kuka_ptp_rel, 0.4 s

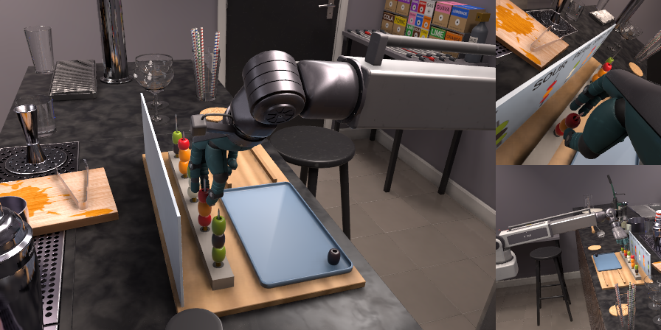R joints 15 96 272 -35 -83 84, 803 -310 105, 14 -1 -99, -10 -99 0, 27, tips 15 26 121, 24 68 123, 6 69 122, -8 30 75, -18 31 67. Torso joints 699. Base. Camera 1088 220 471, -50 -73 -47, -84 55 4

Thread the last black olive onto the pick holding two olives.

PTP_REL {A1 0.07, A2 1.25, A3 -6.0, A4 0.10, A5 -0.98, A6 -0.78}
GRIP(23.4)
SET_thumb({thumb_x 0.4, thumb_y 4.4, thumb_z -0.5})
SET_index({index_x -0.5, index_y -2.8, index_z 0.0})
SET_middle({middle_x 0.0, middle_y -2.1, middle_z 0.0})
SET_ring({ring_x 0.0, ring_y 0.4, ring_z 1.6})
SET_little({little_x -0.2, little_y 0.9, little_z 1.6})
